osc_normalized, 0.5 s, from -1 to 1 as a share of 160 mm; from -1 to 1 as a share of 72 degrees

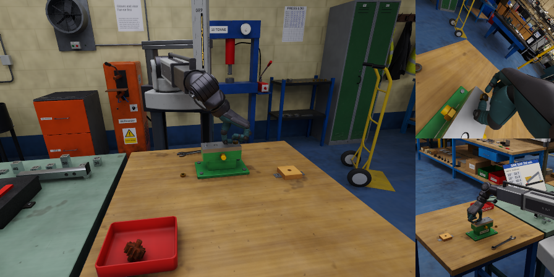R 566 395 95, 1 -1 -100, -35 93 -1, 7, tips 18 29 104, 18 66 105, 7 36 86, -9 31 78, -18 32 70. Base. Camera 1295 414 394, -92 -15 -36, -15 99 -2

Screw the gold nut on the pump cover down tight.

[-0.009, 0.002, -0.006, 0.002, 0.004, 0.499, 0.86, 0.000, 0.000, 0.000, 0.000, 0.000, 0.000, 0.000, 0.000, 0.000, 0.000, 0.000, 0.000, 0.000, 0.000, 0.000, 0.000, 0.000, 0.000]
